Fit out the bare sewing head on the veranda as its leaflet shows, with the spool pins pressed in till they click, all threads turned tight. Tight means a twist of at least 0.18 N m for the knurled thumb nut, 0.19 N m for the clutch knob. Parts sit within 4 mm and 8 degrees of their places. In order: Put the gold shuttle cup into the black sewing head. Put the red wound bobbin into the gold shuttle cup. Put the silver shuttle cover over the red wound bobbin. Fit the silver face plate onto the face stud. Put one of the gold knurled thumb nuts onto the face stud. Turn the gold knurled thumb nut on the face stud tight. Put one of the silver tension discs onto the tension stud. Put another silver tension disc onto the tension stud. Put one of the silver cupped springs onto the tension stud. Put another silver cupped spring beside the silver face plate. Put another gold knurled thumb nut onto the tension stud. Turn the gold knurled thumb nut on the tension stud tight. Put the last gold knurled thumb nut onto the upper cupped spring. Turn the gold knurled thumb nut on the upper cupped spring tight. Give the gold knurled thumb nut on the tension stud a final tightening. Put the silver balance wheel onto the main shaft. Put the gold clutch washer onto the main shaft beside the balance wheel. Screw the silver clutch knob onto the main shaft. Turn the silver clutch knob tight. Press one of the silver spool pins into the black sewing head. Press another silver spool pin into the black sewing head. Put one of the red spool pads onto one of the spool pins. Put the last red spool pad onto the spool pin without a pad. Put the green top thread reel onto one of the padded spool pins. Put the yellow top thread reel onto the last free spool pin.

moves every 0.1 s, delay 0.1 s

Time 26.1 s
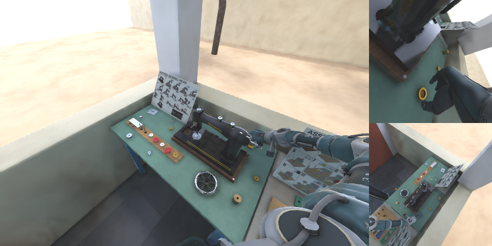C545 R607667367521595524423501563031t515515624i515578626m506543574r490540566l478539560e614566281 E478544

R503519504
R503517504
R502510501
hold
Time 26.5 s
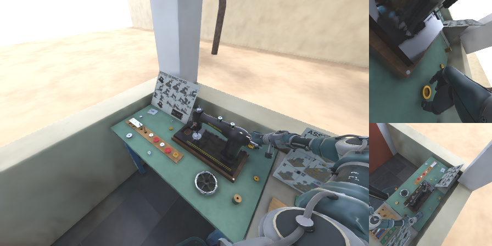C545 R608674368520595524423501563031t515515624i515578626m506543574r490540566l478539560e611570284 E478544

hold
hold
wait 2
Rt500506500i500495500
hold
